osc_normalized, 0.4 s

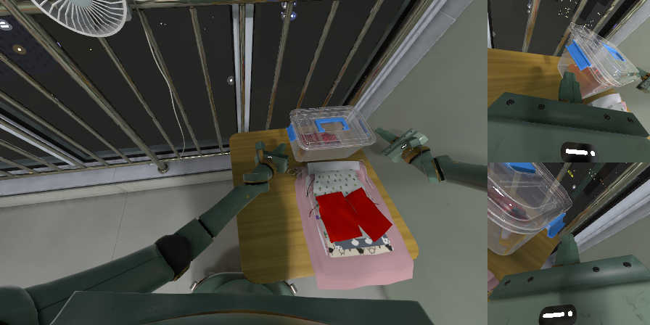R 699 -520 603, 92 29 -25, 37 -49 79, 0. L 638 -140 571, 82 -52 -25, -43 -84 33, 0. Base. Camera 266 1 1091, 50 1 -87, 2 -100 0

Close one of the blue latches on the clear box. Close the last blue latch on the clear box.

[-0.002, -0.001, -0.078, 0.000, 0.000, 0.000, 1.00, 0.000, 0.000, 0.000, 0.000, 0.000, 0.000, 1.00, 0.000, 0.000, 0.000]
